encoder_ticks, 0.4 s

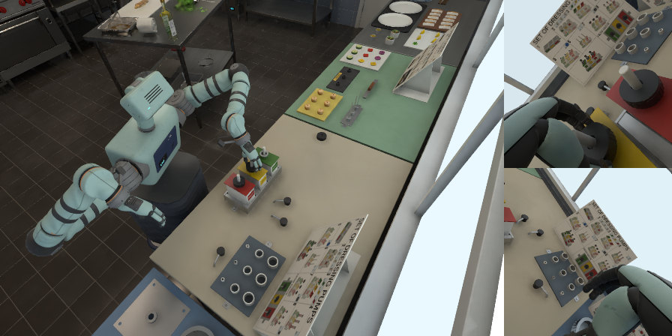R joints 136 125 -73 127 148 -118 75, 337 -376 301, 0 0 -100, 100 -1 0, 57, tips 12 5 104, 20 74 105, 5 74 105. L joints 118 56 -85 114 98 -75 87, 512 26 140, 0 1 -100, -91 42 1, 42, tips 13 -11 104, 20 -65 105, 5 -65 105. Torso joints 167. Base. Camera 797 -658 1019, -25 59 -77, 95 31 -7
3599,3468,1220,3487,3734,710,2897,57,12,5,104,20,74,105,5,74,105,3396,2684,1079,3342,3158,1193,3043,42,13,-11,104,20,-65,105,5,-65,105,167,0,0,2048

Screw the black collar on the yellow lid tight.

3598,3468,1220,3487,3734,709,2897,57,12,4,105,20,74,105,5,74,105,3215,2690,1262,3193,3475,1262,2166,27,14,-31,101,19,-55,103,5,-54,102,167,0,0,2048
